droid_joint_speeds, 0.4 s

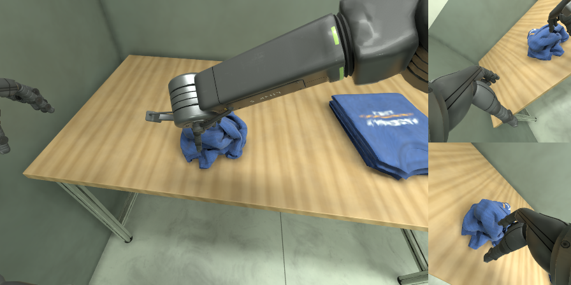R joints 121 -1 -116 103 -102 66 -73, 469 96 152, 0 0 -100, 100 0 0, 69, tips 13 0 106, 17 79 107, 3 83 105, -10 82 102, -24 83 89. L joints 55 124 -33 137 106 -60 28, 329 370 277, 0 0 -100, -100 0 0, 81, tips 13 10 103, 18 -89 104, 3 -89 105, -11 -90 102, -24 -88 86. Torso joints 653. Base. Head 9 49. Camera 129 14 521, 65 10 -75, 15 -99 0

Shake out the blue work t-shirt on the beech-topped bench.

[-0.50, 0.01, 0.00, -0.07, -0.50, 0.13, 0.12, 0.24, 0.000, 0.013, -0.001, 0.000, -0.015, -0.001, 0.000, -0.017, 0.000, 0.000, -0.013, 0.000, 0.002, -0.010, 0.004, 0.01, 0.00, 0.00, 0.00, 0.01, 0.00, -0.01, 0.00, 0.000, 0.000, 0.000, 0.000, 0.000, 0.000, 0.000, 0.000, 0.000, 0.000, 0.000, 0.000, 0.000, 0.000, 0.000, -0.002, 0.000, 0.000, 0.000, 0.00, 0.00]
